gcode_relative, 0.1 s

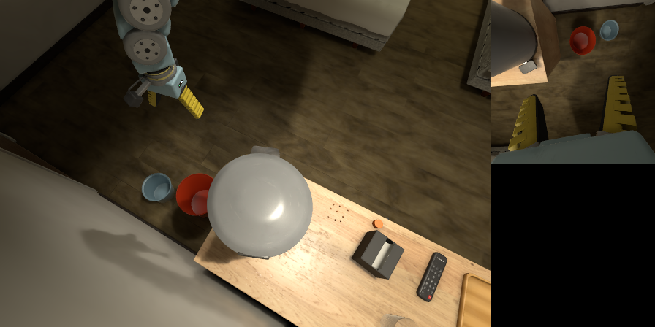R 381 -546 392, 0 0 -100, 0 -100 0, 92. Base. Camera 663 -262 905, -35 -12 -93, -32 95 -1

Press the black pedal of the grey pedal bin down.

M100 (base) 2.8 14.3 -1.2
